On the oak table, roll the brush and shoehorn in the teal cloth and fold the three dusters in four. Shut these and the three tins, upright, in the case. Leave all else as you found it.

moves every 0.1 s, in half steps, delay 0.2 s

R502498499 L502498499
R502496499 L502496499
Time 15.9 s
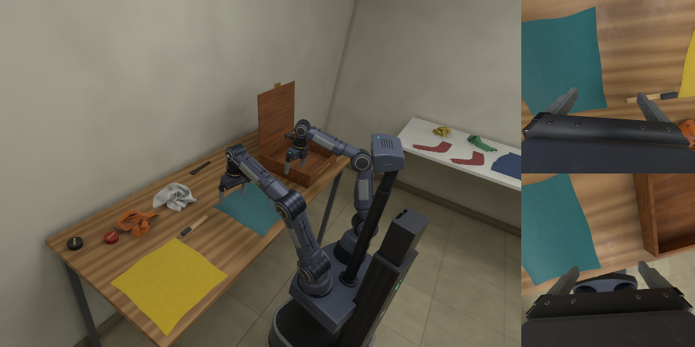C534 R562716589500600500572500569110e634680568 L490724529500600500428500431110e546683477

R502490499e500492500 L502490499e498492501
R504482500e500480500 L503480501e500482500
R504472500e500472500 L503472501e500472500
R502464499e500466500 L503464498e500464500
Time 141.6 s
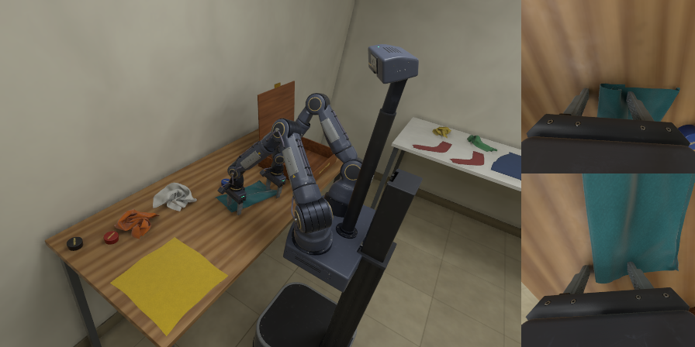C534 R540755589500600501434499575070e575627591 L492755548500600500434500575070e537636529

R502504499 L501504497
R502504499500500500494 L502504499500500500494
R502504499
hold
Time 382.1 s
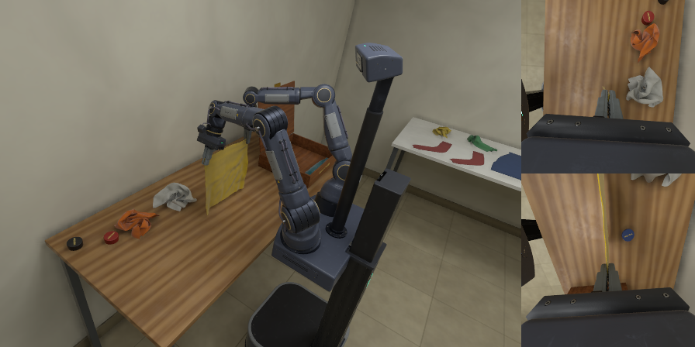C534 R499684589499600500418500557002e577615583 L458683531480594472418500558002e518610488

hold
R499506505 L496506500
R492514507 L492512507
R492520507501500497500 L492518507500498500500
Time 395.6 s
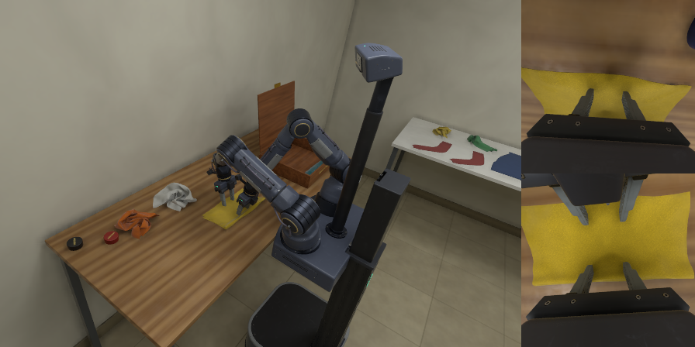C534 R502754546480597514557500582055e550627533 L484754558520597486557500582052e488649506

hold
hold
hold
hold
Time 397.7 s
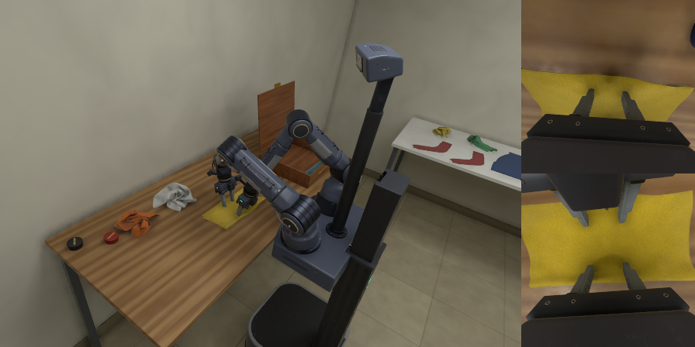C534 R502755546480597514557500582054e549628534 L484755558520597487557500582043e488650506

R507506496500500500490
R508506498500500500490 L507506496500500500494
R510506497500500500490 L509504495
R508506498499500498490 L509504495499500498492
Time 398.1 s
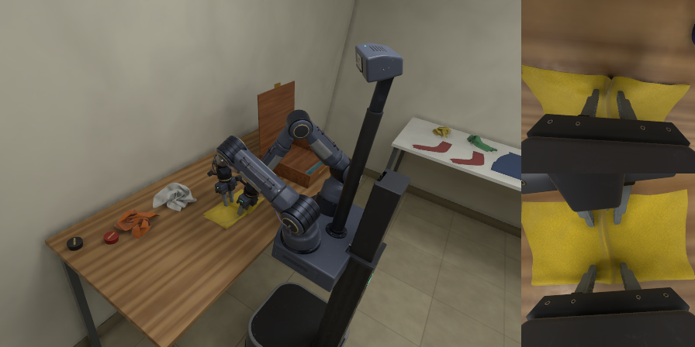C534 R502755546480597514557500582041e549628533 L485755558520597486557500582028e488650506

R508506498499500498490 L509504495
R508506498500500500490 L507504496500500500493
L507504496
R507506496500500500492 L507504496500500500495
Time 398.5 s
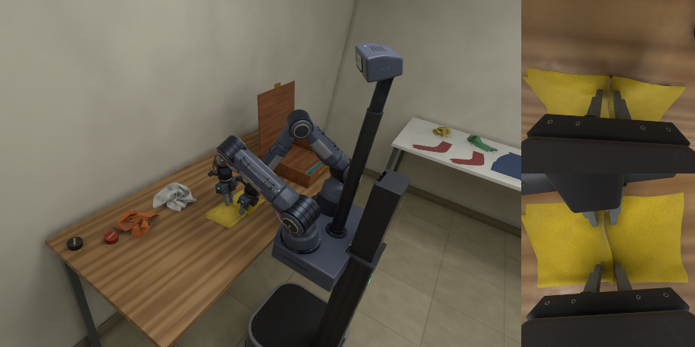C534 R503755545480597514557500582018e549628533 L486755557520597486557500582014e488649506

R509506495 L506504494
R509506495499500498495 L508504493499500498495
R510506497499500498495
R508506498499500498495 L507504496
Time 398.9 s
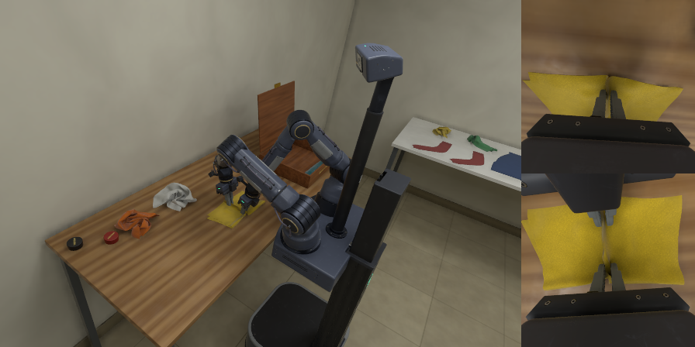C534 R503755545479597514557500582009e550628532 L486755557520597487556500583003e488648505

R508506498501500497495
hold
hold
hold
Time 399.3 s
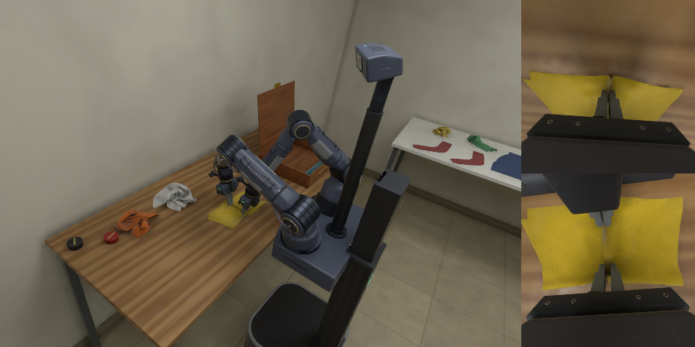C534 R504755545480597514557500582008e550628531 L487755556520597487556499583002e488648505

hold
L503494498500500500513
L503492498498500501524
L504494500501502506500
L504496500506502510530
L503496498508500514500
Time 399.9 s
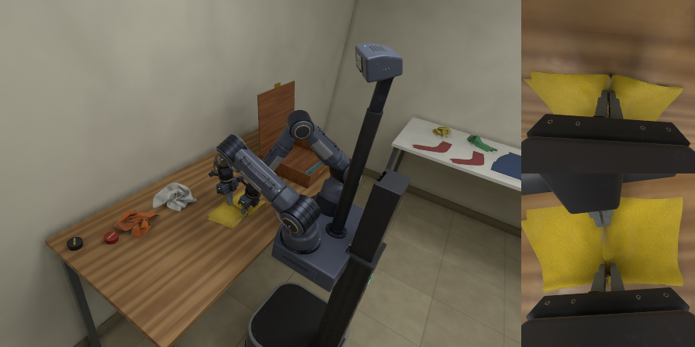C534 R504755545480597514557500582008e550628531 L487754556520597486556500583007e488648505

L503496498508500514512
L504498500508500514500
L504498500510500513500
L503504498
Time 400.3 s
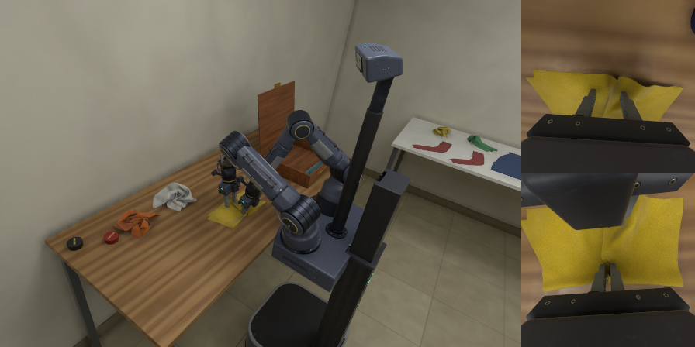C534 R504755545480597514557500582008e550628531 L487754556512599491557501582048e490643504

L503506498502502503500
R504506500 L503506498
hold
hold
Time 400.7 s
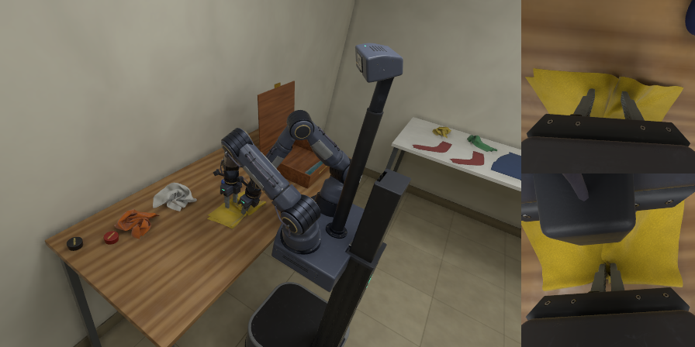C534 R504755545480597514557500582008e550628531 L487755556506600495557500582048e492640504

R504506500500500500500 L503500501
hold
hold
hold
hold
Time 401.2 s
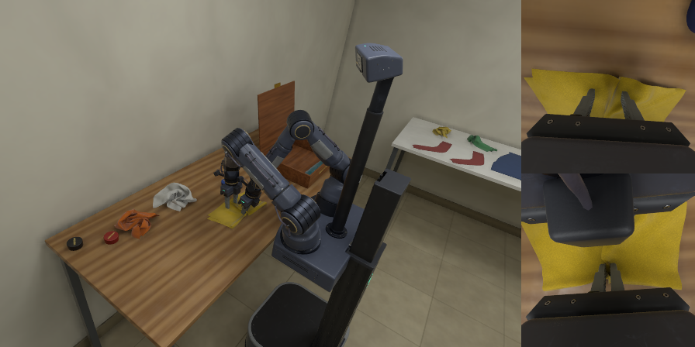C534 R504755545480597514557500582008e550628531 L488755556505600495558501582048e492641504

L502500499
L502502499
L502506499
L502508499
L502510499
hold
L503508498498500501492
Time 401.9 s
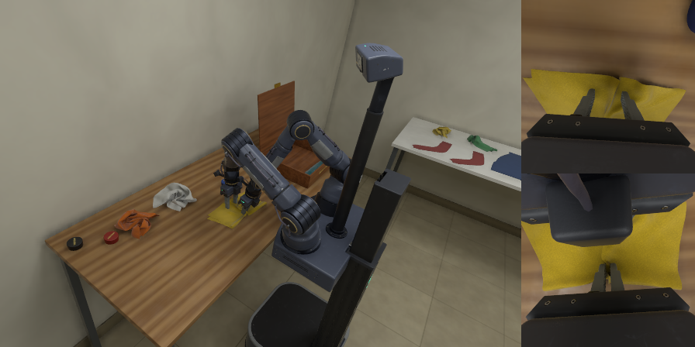C534 R504755545480597514557500582008e550628531 L488756556505600496558500582048e492641504

L503506498
L503506498499500498490
L504506495499500498490
L504506495498500501490
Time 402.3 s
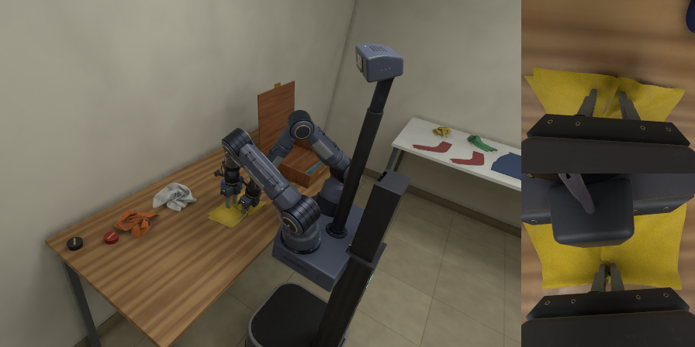C534 R504755545480597514557500582008e550628531 L488756556505600496558500582039e492641504

L506508494498500501493
L506508494497500499490
L506506494497500499490
L504506495497500499490
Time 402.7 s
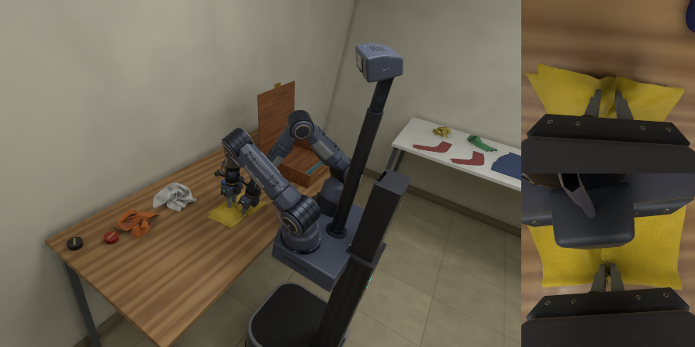C534 R504755545480597514557500582008e550628531 L488756556505600496558500582020e492640504

L503508494
L503508494500500500495
L503508494498500501495
L504506495
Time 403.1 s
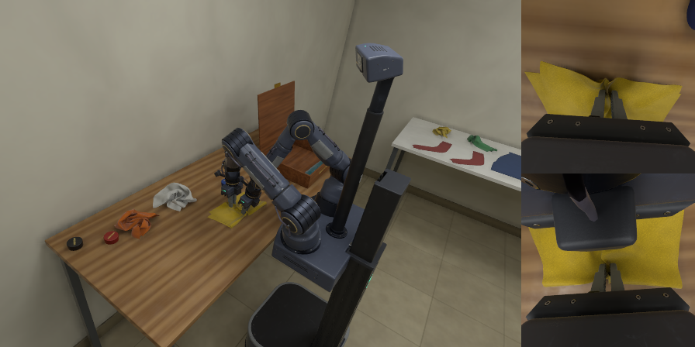C534 R504755545480597514557500582008e550628531 L489756555505600496557500582004e492640504

hold
L505508497499500498500
hold
hold
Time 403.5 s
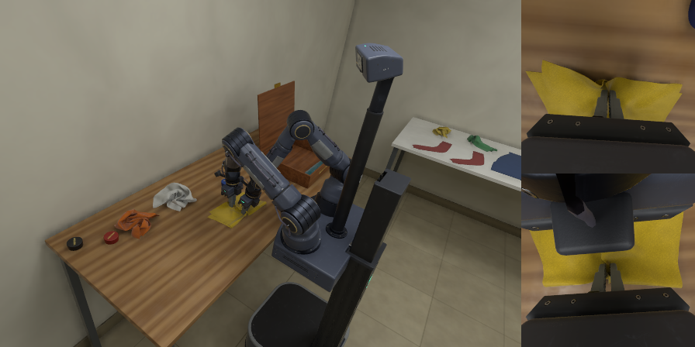C534 R504755545480597514557500582008e550628531 L489756555505600496557501582004e492640504

hold
R504504500500500500511 L504506495497500499513
R504502500500500500522 L505502497497500499527
R504500500 L503500498
R504494500499500498527 L504496500500500500508
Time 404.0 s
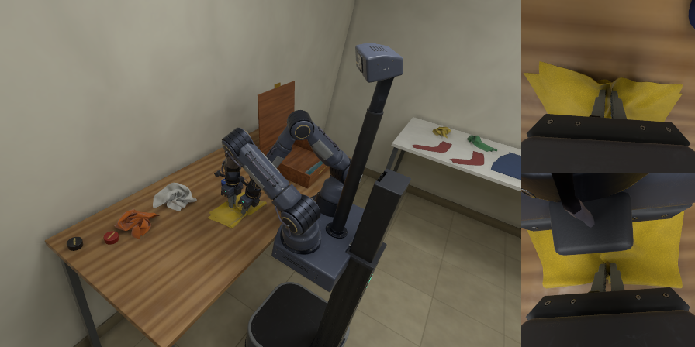C534 R504755545480597514557500582008e550628531 L489756555505600496557501582016e492640504

R505478497 L503480501
R505462497500500500508 L501462502500500500508
R507452496 L498452501
R508454498500498500500 L500452500500498500500
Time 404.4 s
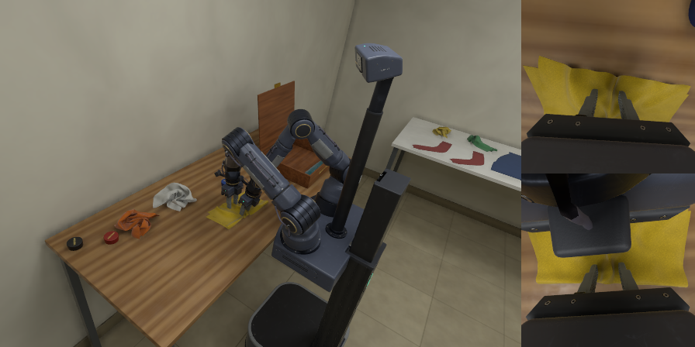C534 R504753544481597514557500582038e551626532 L489754555505600496557501582038e493639503

R512468505501486497500 L499466491500488500500
R516482512502476496500 L500482479499476503500
R518488515503472494500 L498490473499470503500
R519488517503470494500 L499488470501470502500
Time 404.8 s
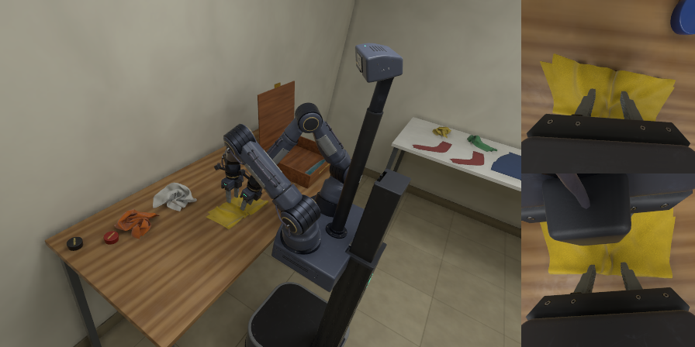C534 R506745544481597513554499584046e557620534 L488745554506600496554500584046e494634499

R521490516501470495500 L499488470502470503500
R520490514501470495500 L498488473500470504500
R519490517503470494500 L499488475499470503500
R521490516503470494500 L500488472499470503500
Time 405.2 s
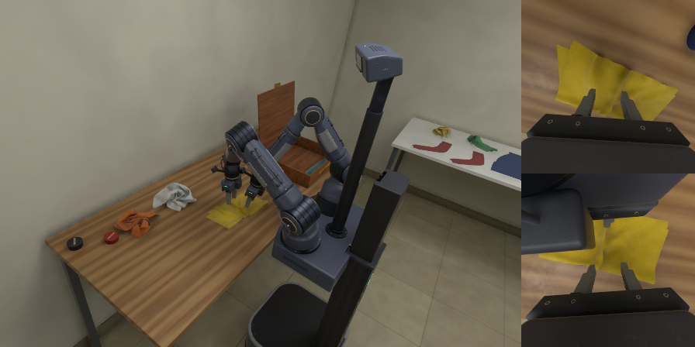C534 R509742548482598511535496594046e559617542 L488743548504600498535501594046e496629495

R521490516503472494500 L500488472501470502500
R520488514503472494500 L500488472501470502500
R518488515503470494500 L498488473499470503500
R519490517502470492500 L500488472499470503500
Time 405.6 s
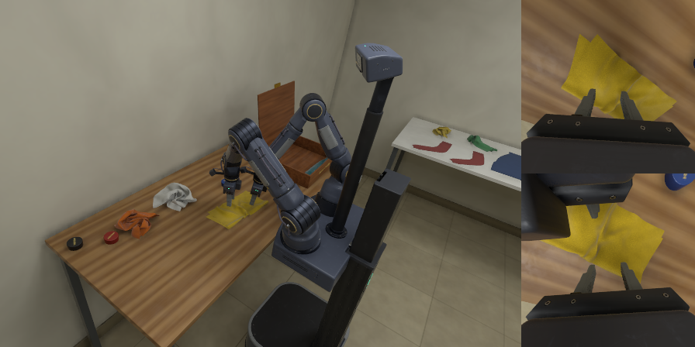C534 R513740551485598509513492599046e562615549 L487740543503600498513501599046e499624492

R519490517500470493500 L500488472500470504500
R520490514501470495500 L500490472500470504500
R516496512502472496500 L504496475501470502500
R513504511502470496500 L508502477501470502500
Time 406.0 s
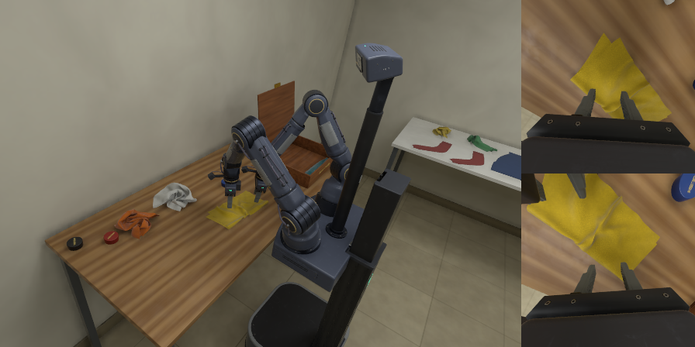C534 R517738555488599508488491599046e566613558 L486738536500600499488501599046e503619487

R510508510501470495500 L510506481503470501500
R512508509500470496500 L510508481503470501500
R512508509501470497500 L509508479501470502500
R512506509501472497500 L510506478501470502500
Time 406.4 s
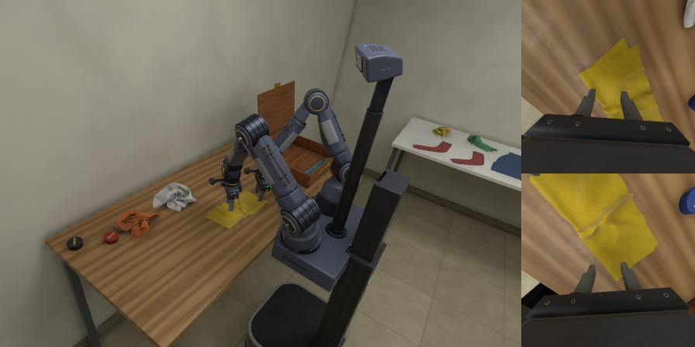C534 R520738557490599507468490594046e566613562 L487738532500600501468499595046e504618486

R512506509502472496500 L510506478502470503500
R510508510502470496500 L509506479502470503500
R510508510501470497500 L510508478503470501500
R511508507501470497500 L510508481503472501500
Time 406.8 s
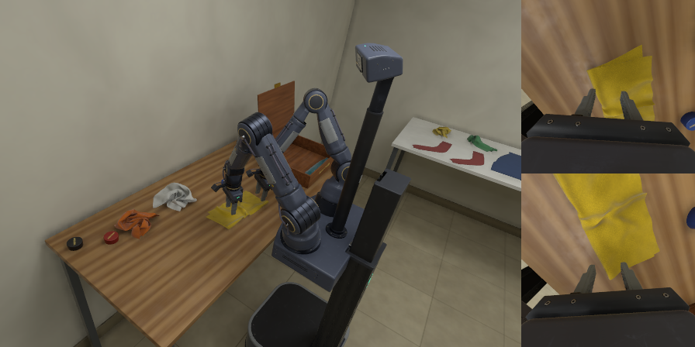C534 R522740559491599505448491585046e566615567 L489740528498600502448497585046e507616486

R511508507502470496500 L510506481501470502500
R512508509501470495500 L510506478501470502500
R510506510500470496500 L510506478502470503500
R510506510501472497500 L509506479502472503500
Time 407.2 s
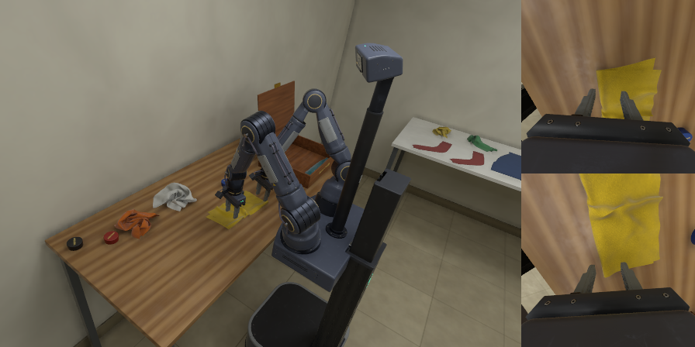C534 R524742561493600505430492571046e566616571 L490742523497600503430496571046e509615487

R507504505502482499500 L506504487501482502500
hold
hold
hold
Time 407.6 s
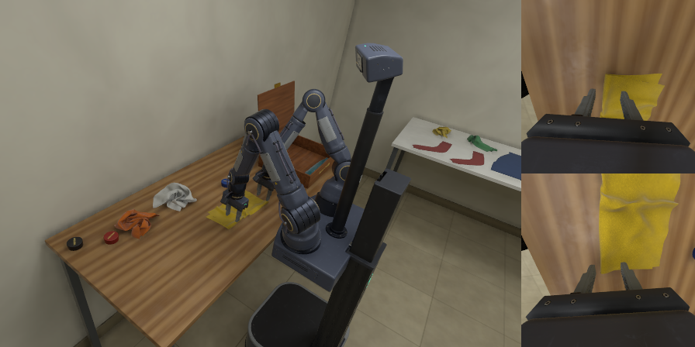C534 R526744563494600504418493557046e566617575 L492743520494600503418493557046e511614489

R504508502500504500500 L500508500
R506518503499506498500 L497520499
R507524505497506499500 L497526499501500497500
R506524506498506501500 L497524499
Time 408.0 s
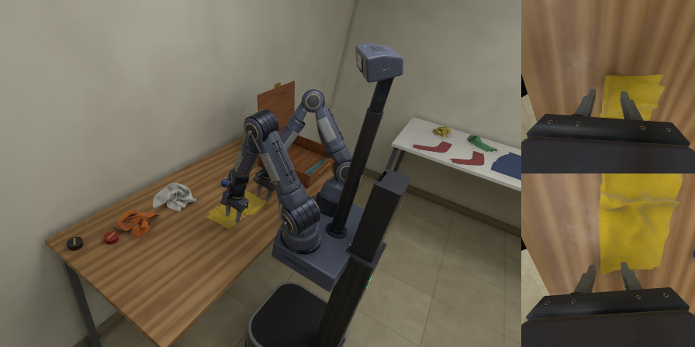C534 R526745563495600504419493558046e565618574 L492745519494600503418494557046e511614489

R507524505500506500500 L496522498
R506522503499506498500 L497522499
R506522503499508498500 L497524499
R505522504500508500500 L497522499
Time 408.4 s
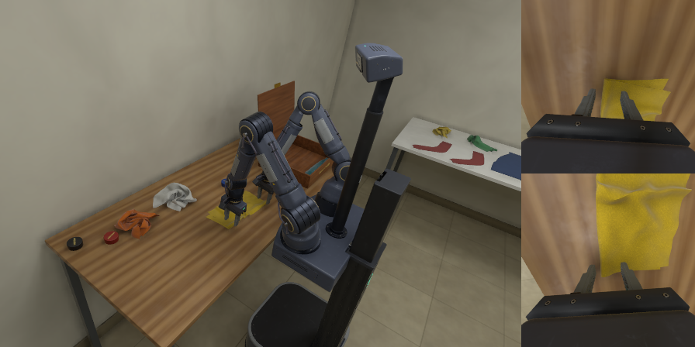C534 R527750564495600503421494561046e562620574 L490750519496600503418495557046e507618492

R505514501 L497512499
hold
L502500499500502500500
hold
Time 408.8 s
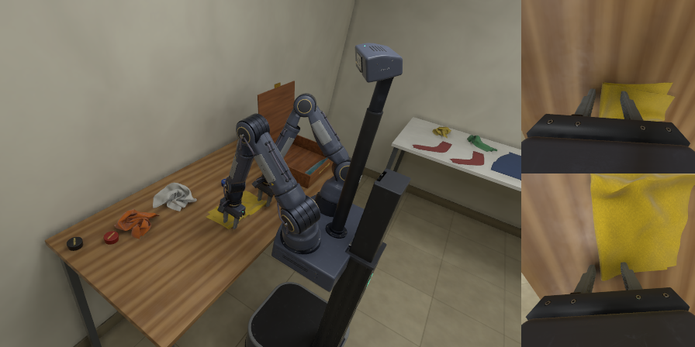C534 R528754565496600503424495564046e558623574 L490754519496600503418495557046e505621495

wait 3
R502500499 L502500499
R502502499 L502502499
R500504500 L502502499
R500504500 L502502499
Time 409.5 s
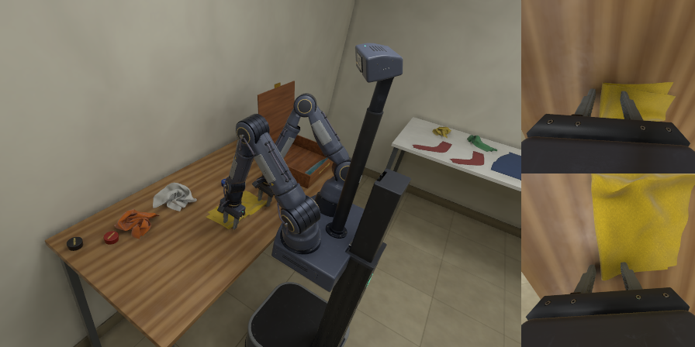C534 R528754565496600503424495564046e558623573 L490754519496600503418495557046e504622496

R503504501 L502504499
R503502501500500500494 L502504499500500500494
R500502500 L499504503
R497502502498500501488 L498502504500500500489
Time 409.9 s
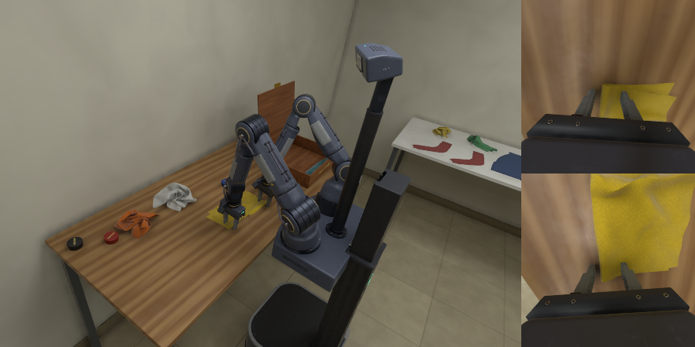C534 R528755565496600503424495564046e557624573 L490755519496600503418495557046e504622496

R498502504 L497500502
R498500504500500500495 L497500502500500500494
R497500502 L497502502
R497502502500500500493 L498502504500500500494
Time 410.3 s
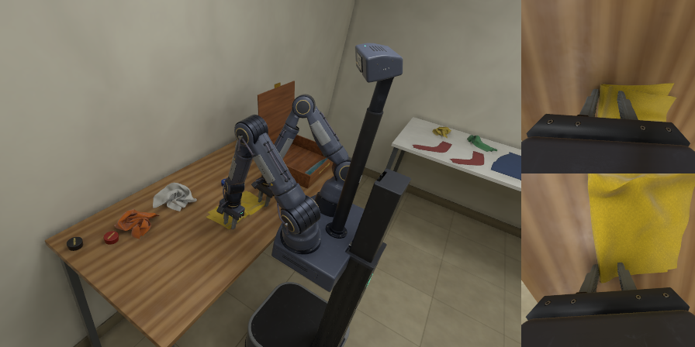C534 R527756565496600502424495564034e557624574 L489756520496600503418495557035e503623496

R498502504 L496502505
R498502504500500500495 L498502504500500500494
R496502505 L498502504
R498502504500500500494 L497502502500500500494
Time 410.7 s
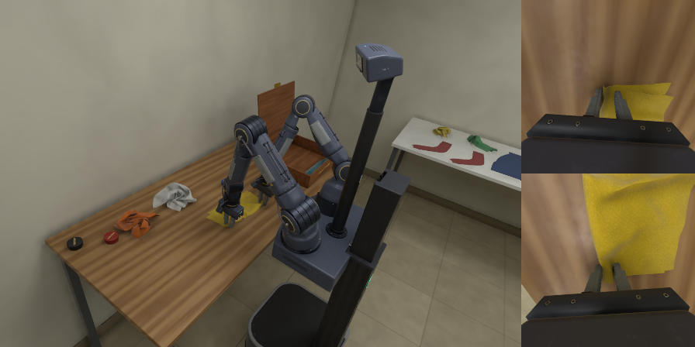C534 R526756566496600503424495564018e557625575 L488756521496600503418495557018e503623496

R498504504 L495504503
R498502504500500500495 L498502504500500500496
R496502505 L498502504
R496504505500500500494 L496504505
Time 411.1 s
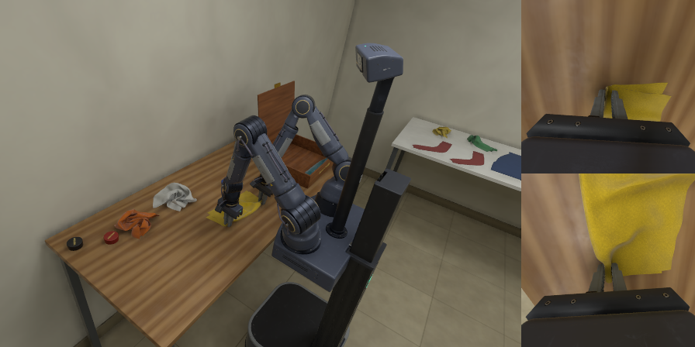C534 R525756567496600503424495564011e557625576 L487756521496600503418495557009e502623496

R498502504500500500494 L495502503
R498502504500500500495 L497502502
R498504504500500500495 L498502501
R500502500500500500495
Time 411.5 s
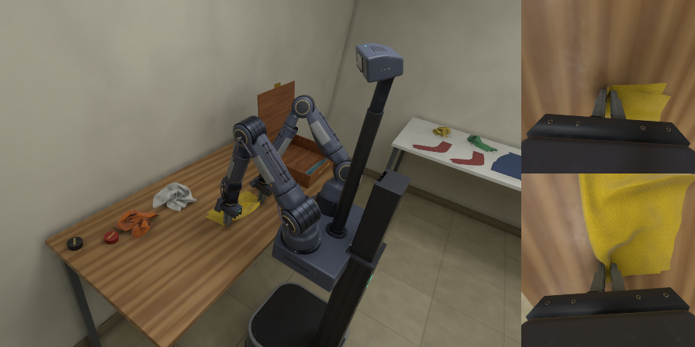C534 R524756568496600503424495564010e557626577 L486756522496600503418495557008e502624496

L502504499
hold
R503504501
hold
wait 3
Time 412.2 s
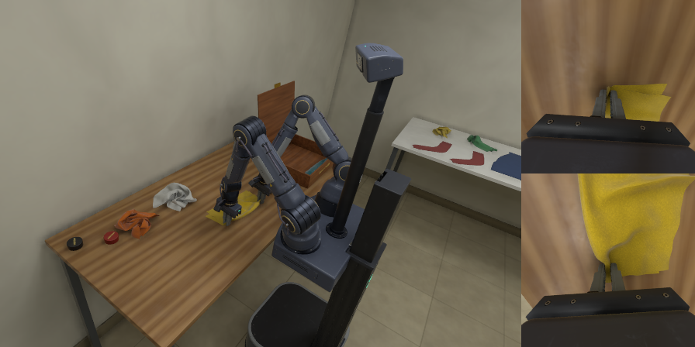C534 R523756568496600503424495564010e557626577 L485756522496600503418495557008e502624496

R502502499 L502502499
R502500499 L502500499
R503498501
R503496501 L502496499
R503486501 L502484499
R503474501 L501474497500500500495
R503468501 L501468497
R504466500 L502466496500500500494
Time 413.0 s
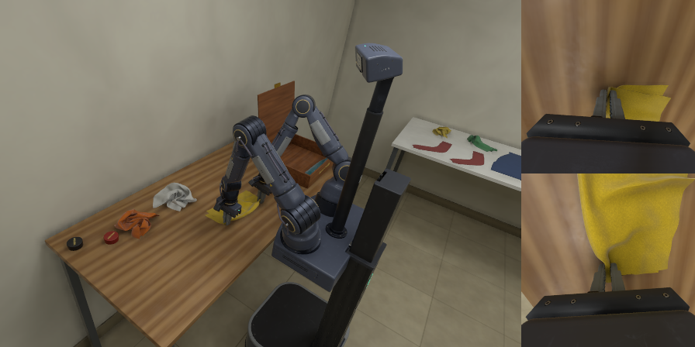C534 R523754568496600503424495564010e558625577 L485754522496600503418495557006e502623495

R504464500500498500500 L504464495499500498500
R504460500499496498500 L506460494
R504458500 L507458492499500498500
R504458500499496498500 L509458492499500498500
